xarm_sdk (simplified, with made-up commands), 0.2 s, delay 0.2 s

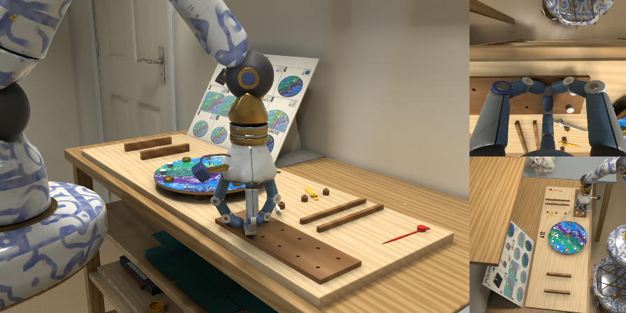R 383 -222 26, 0 1 -100, 50 86 1, 13, tips 0 -13 133, 13 7 133, -13 8 133. Base. Camera -52 -783 355, 57 78 -28, 81 -59 -1
arm.set_servo_cartesian([383.1, -222.1, 25.9, 179.7, -0.5, 149.9])
arm.set_gripper_position(75)
arm.move_thumb(0.0, -13.4, 132.9)
arm.move_index(12.8, 7.0, 132.8)
arm.move_middle(-12.8, 7.6, 132.6)
base.move(0.0, 0.0, 0.0)

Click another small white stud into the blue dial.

arm.set_servo_cartesian([383.0, -222.1, 29.1, 179.7, -0.5, 149.9])
arm.set_gripper_position(0)
arm.move_thumb(0.0, -3.4, 125.9)
arm.move_index(-0.6, -0.4, 122.6)
arm.move_middle(0.1, -0.2, 122.3)
base.move(0.0, 0.1, 0.0)
